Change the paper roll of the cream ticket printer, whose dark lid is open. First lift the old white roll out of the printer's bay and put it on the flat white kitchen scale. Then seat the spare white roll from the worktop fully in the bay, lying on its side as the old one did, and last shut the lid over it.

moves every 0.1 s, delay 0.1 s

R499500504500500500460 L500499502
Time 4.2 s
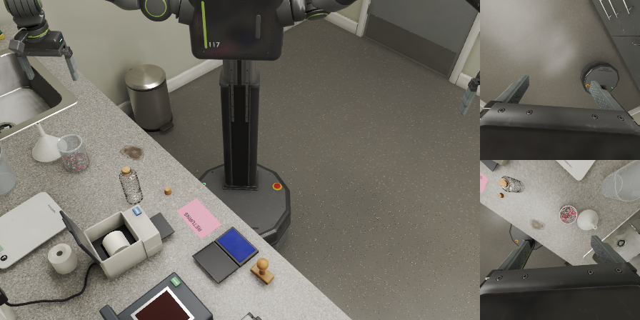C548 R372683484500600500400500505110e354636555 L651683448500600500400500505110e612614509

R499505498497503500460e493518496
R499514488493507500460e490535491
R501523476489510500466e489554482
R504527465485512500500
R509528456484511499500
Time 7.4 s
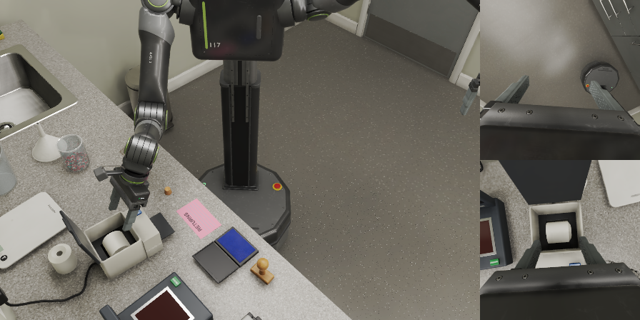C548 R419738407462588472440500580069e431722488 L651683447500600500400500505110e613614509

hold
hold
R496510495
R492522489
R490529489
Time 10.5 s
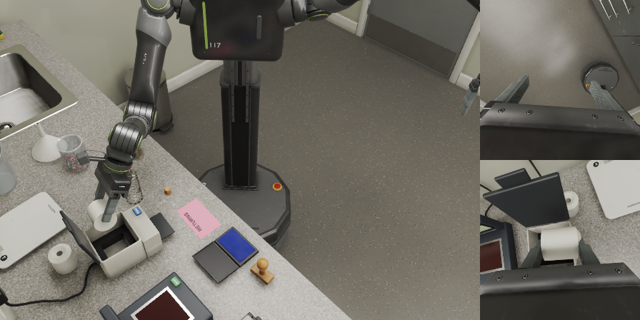C548 R406733411462581457445518582058e421726494 L651683447500600500400500505110e613614510

R460506544496498505500
R456513537499496505500
R451516528501495506500
R448519515502495506500
R446522502503495505500
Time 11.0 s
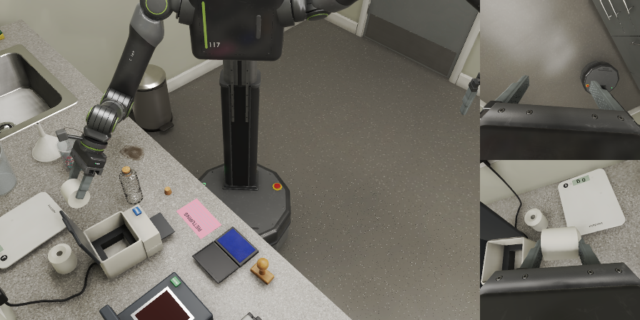C548 R385737429458576451439516578058e397733518 L651683448500600500400500505110e613614509

R447523493505495505500
R448524489505495505500
R452522488504496505500
R457520489503496504500
R467516492502497503500
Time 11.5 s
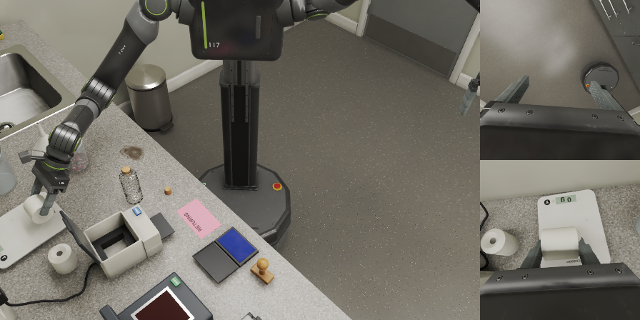C548 R353752425455576453431503572058e383726523 L651683447500600500400500505110e612615509

R478512496501498502500
R489508499
R497506500500500500522
R500505500
hold
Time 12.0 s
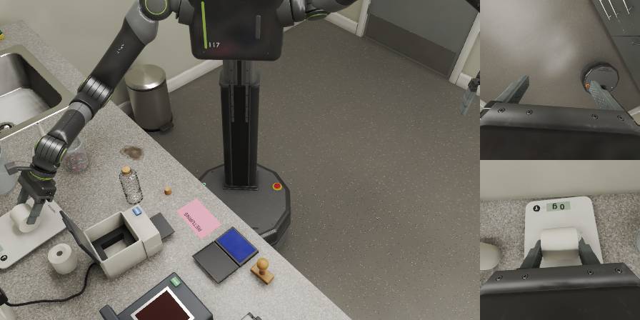C548 R344757423454576453429500570058e382723521 L651683447500600500400500505110e613614509

hold
hold
hold
hold
hold
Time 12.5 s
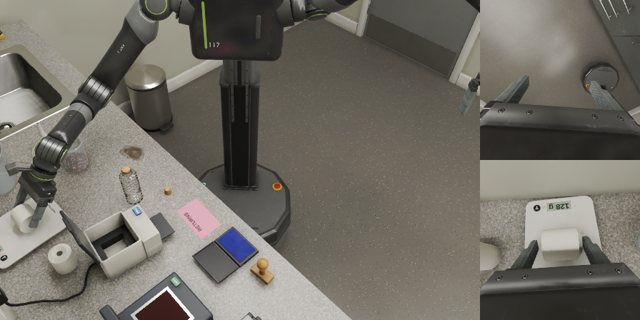C548 R345758423454576453429500570080e382724521 L651683447500600500400500505110e613614509

hold
hold
R500500501
hold
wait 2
R504483505499503497500
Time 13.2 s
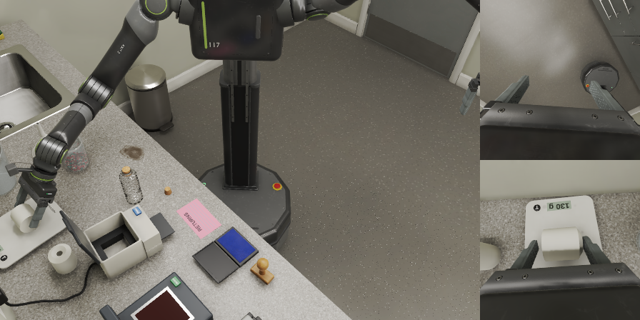C548 R345758423454576453429500570080e382724520 L651683447500600500400500505110e613614509

R508468508498508492500
R511471506496516483500
R512482501494523474500
R512491497493526471500
R512496495492526471500
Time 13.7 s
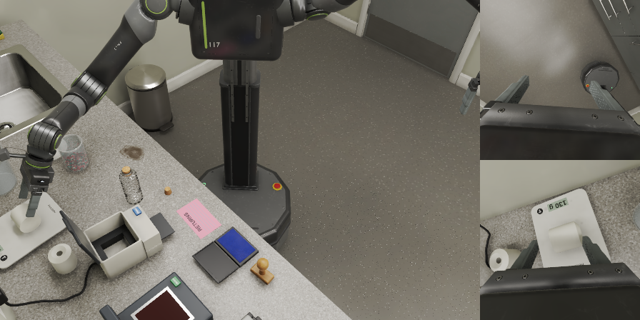C548 R349747424464583458450521584080e378718518 L651683448500600500400500505110e613614509

R513498494492526470500
R514498492493527470500
R516499489493527470500
R518501486492527470500
R519502483492526471500
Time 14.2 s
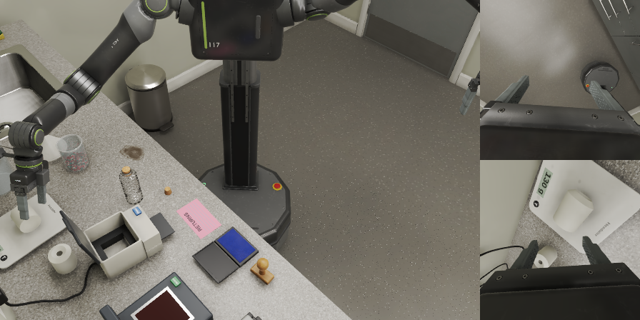C548 R357746419493590457516544588080e376712513 L651683447500600500400500505110e613614509

R520504481492526471500
R522505478492527470500
R522506476493526471500
R521506476493525472500
R519506478493523474500
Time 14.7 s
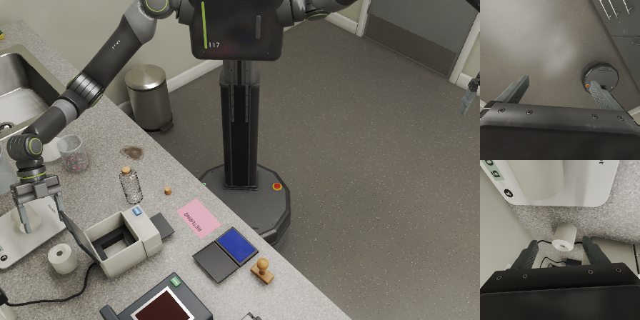C548 R367749409515581443573530562080e380713510 L651683447500600500400500505110e613614509

R515505483494518480500
R511502488496513486500
R506501494498507492500
hold
hold
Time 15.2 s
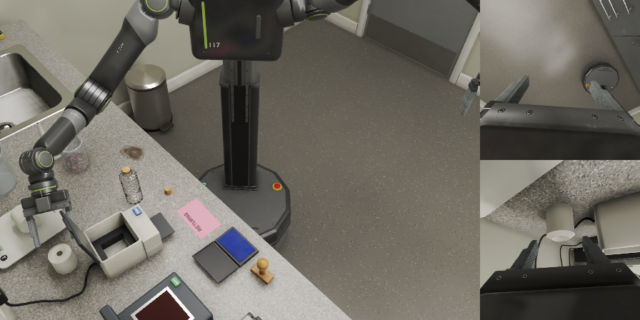C548 R376751398522567429596500529080e385717508 L651683447500600500400500505110e613614509

hold
R501512497500500500500
R504524491
R505526490
R503522493
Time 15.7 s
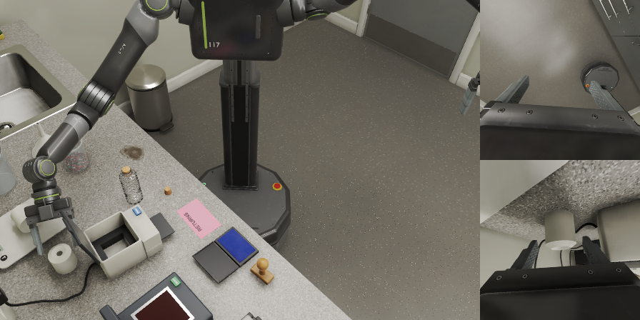C548 R377758395522567429596500530080e388717505 L651683448500600500400500505110e613614509

R502516497
R501511500
R500505502
hold
hold
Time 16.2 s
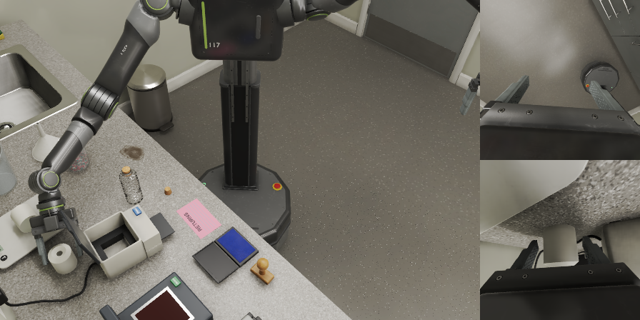C548 R378766393522567429596500529080e392717500 L651683447500600500400500505110e613614509

R499499501500500500472
hold
hold
R500500502
hold
